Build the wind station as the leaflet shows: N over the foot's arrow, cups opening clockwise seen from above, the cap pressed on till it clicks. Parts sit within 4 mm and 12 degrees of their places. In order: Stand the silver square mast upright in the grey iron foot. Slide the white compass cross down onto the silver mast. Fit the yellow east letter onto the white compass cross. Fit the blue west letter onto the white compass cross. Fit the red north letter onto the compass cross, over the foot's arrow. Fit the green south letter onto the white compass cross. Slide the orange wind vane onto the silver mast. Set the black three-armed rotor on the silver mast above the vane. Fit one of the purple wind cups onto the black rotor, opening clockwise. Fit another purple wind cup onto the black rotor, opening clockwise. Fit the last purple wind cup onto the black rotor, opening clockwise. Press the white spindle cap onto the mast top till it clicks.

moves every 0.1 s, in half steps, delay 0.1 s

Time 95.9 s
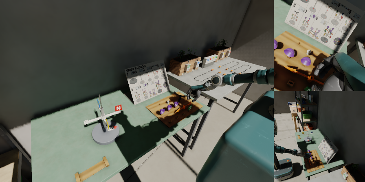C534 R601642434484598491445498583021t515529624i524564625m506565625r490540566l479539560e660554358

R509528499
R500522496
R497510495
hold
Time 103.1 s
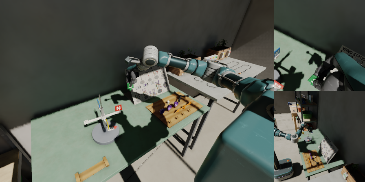C534 R488595407483598493450498586000t515540624i523555625m506554625r490542556l478542551e593568390

R404478450501504502500
R404484447
R405488444
R408492442502502499500e404486470
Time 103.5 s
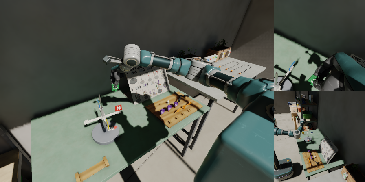C534 R468591396482598493451497587000t515540624i523555625m506554625r490542556l478542551e572565388

R409498440e408482466
R409508440501502502500
R411518439501502502500
R419532441
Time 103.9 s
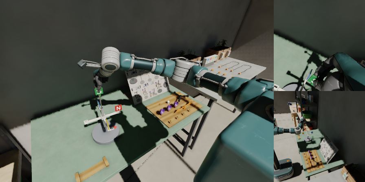C534 R448592384482598494453497588000t515540624i523555625m506554625r490542556l478542551e552562380

R427544443501502502500
R442554453e447514457
R456560461e460498468
R472562472501502502500e474492478
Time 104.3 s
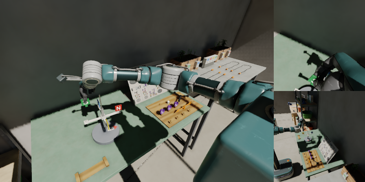C534 R433604373482598494454497588000t515540624i523555625m506554625r490542556l478542551e536565369

R483560482e481500483
R492552491
R497546495
R500536496
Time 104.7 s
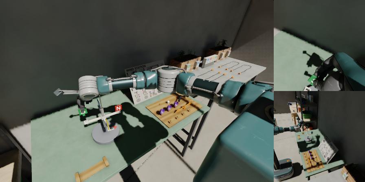C534 R430614370482598494454497589000t515540624i523555625m506554625r490542556l478542551e534565366

R501528495
R501514497
R502506499
hold
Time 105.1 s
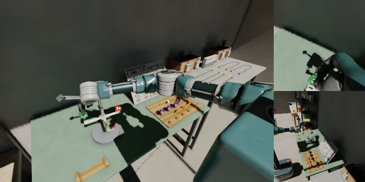C534 R430619370482598494454496589000t515540624i523555625m506554625r490542556l478542551e533569365

Ri499494498m499492496r499501500
hold
hold
R503500498
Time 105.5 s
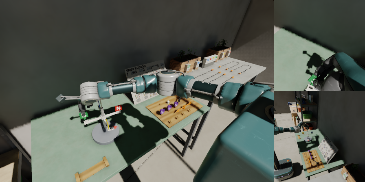C534 R430620370482598494454497589000t515540624i523555625m506554625r490543556l478542551e533569365

R505500497
hold
hold
hold
R502502496499494503500
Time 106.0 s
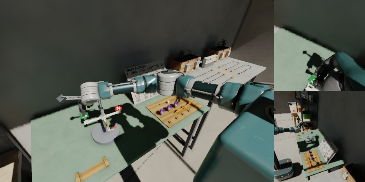C534 R431620370482598494454497589000t515540624i523555625m506554625r490543556l478542551e534569366

R506504494500490504500
R507506496500492504500
R502506496
R501508497
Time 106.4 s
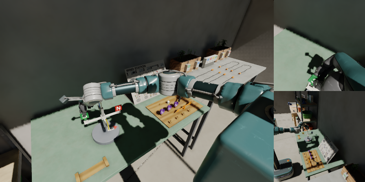C534 R431621370479598493450495586000t515540624i523555625m506554625r490543556l478542551e536571368

R501510497
R501510497
R501510497
R501510497
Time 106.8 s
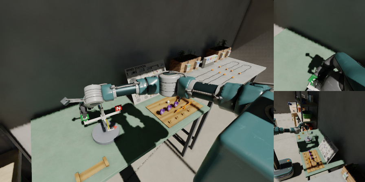C534 R431623369479598493450495586000t515540624i523555625m506554625r490543556l478542551e536572367

R502510499
R502508499
R502504499
R501502497t501513495i499493497m500493496
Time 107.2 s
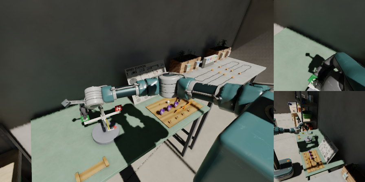C534 R431625370479598493450495586000t515540624i523555625m506554625r490543556l478542551e536573367

hold
hold
hold
Rt500507498i499497499m499496498
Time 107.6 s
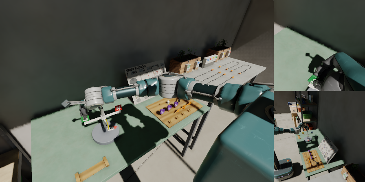C534 R431625369479598493450495586000t515540624i524554625m507554625r490543556l478542551e536573367

Rt500500501i499500500m499500500
Rt500499500i500501500m500501500
Rt500499500i500502500m500502500
Rt500498499i500502500m501502500
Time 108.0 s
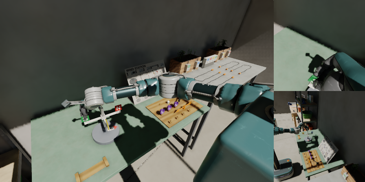C534 R431625369479598493450495586002t515538625i523555625m506555625r490543556l478542551e536573367

Rt500497500i500503500m500503500
Rt500493500i500507500m500507500r500499502l500499501
Ri500506500r501497504l501498505
Rr500498506l500499504
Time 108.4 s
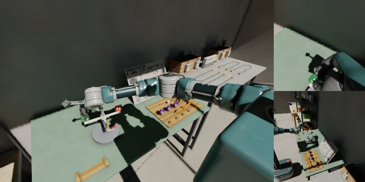C534 R431625369479598493450495586009t515535625i524559625m507559625r490543557l478541551e536573367

Rr500499503l500499503
Rr500500502l500500502
Rt500499500r500500502
R502490499l501500502
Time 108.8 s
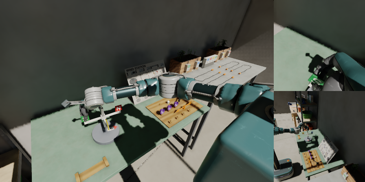C534 R431625369479598493450495586017t515531625i524563625m506563625r490540562l478540556e536573367

R502478499r500500502
R501466497r500500502l500500502e498478504
R501460497r500500502l500500502
R501468497r500500502
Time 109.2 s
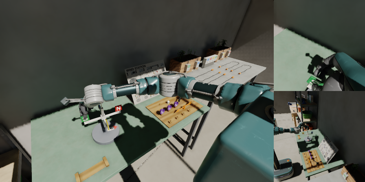C534 R431620369479598493450495586018t515530625i524563625m506563625r490540564l478540558e536569368

R502484499
hold
Rl501499500
hold
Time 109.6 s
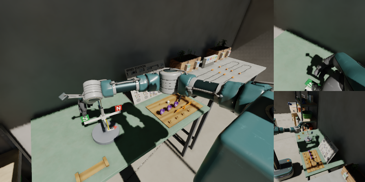C534 R431617370479598493450495586018t515530625i524563625m506563625r490540566l479539559e536568368

Rt500499500i500502501
Rt499490502i499513503m499494496
Rt500475502i498528502m499482477
Rt501466500i495534499m499482462
Rt501467497i496529496m501490459
